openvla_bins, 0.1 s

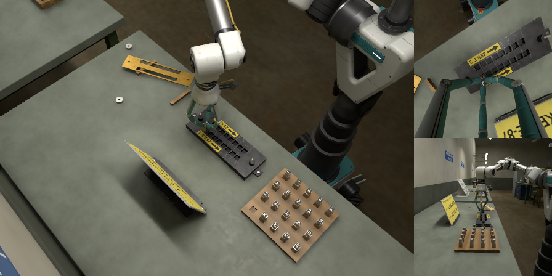R -3 -47 1228, 0 52 86, -28 82 -49, 12, tips 0 -11 199, 11 6 200, -11 7 200. Base. Camera 1090, 0 -52 -85

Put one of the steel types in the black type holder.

128 128 128 128 128 128 0 128 128 128 128 128 128 128 128 128 128 128 128
